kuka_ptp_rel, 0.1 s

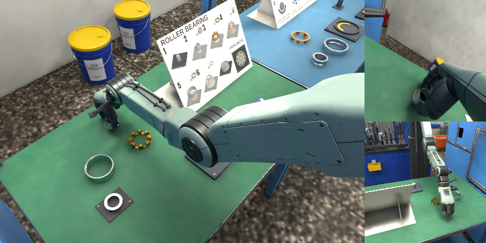R joints -2 35 45 -6 -44 9, 801 37 33, 0 0 -100, 100 -7 0, 40, tips 20 24 148, 31 82 150, 8 84 150, -13 49 71. Torso joints 750. Camera 108 288 818, 50 -43 -76, -64 -77 1

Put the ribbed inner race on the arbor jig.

PTP_REL {A1 0.15, A2 -1.16, A3 4.50, A4 0.39, A5 -3.32, A6 -0.59}
GRIP(25.1)
SET_ring({ring_x 0.0, ring_y 0.5, ring_z -1.6})
